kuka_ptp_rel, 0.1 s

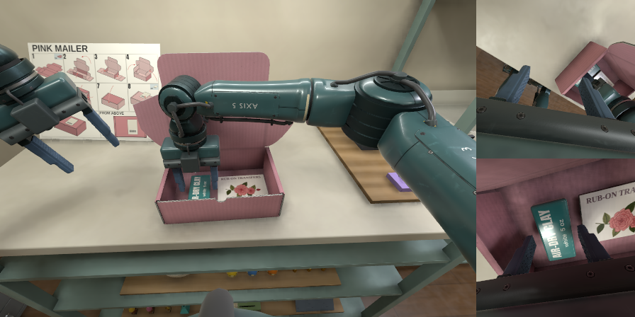R joints 98 3 -94 80 -82 88 -104, 449 58 895, 0 -1 -100, -1 -100 1, 65. L joints 93 60 -65 110 -75 99 -97, 424 234 1020, 13 -25 -96, 47 -84 28, 75. Torso joints 296. Base. Camera 115 -7 1236, 78 -7 -63, -8 -100 0

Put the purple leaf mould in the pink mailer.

R: PTP_REL {A1 1.75, A2 0.20, A3 1.42, A4 -0.50, A5 1.39, A6 1.92, A7 -0.13}
